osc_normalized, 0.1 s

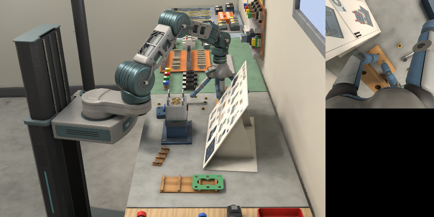R 478 360 866, 2 -10 -100, -37 92 -10, 19, tips 0 -19 158, 124 0 138, 0 19 158, -124 0 138. Base. Camera 767 -1436 1713, -27 86 -44, 96 27 -5

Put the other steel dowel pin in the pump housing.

[0.001, 0.000, -0.008, -0.005, 0.004, 0.012, 0.77, 0.000, 0.000, 0.000, 0.000, 0.000, 0.000, 0.000, 0.000, 0.000, 0.000, 0.000, 0.000, 0.000, 0.000, 0.000]
